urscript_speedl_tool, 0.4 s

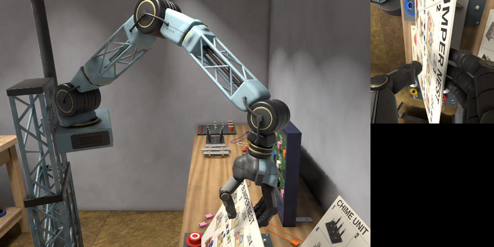R 138 466 706, -21 98 1, 98 21 -7, 35, tips 0 -31 176, 30 28 178, 0 27 178, -30 29 178. Base. Camera 753, -1 28 96, 100 5 0

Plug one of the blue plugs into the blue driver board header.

speedl(in_tool([-0.001, 0.003, -0.029, 0.00, 0.00, 0.00]), a=5)
rq_move(194)
set_thumb([0.000, 0.000, 0.000])
set_index([0.000, 0.000, 0.000])
set_middle([0.000, 0.000, 0.000])
set_ring([0.000, -0.003, 0.000])
set_base([0.000, 0.000, 0.000])
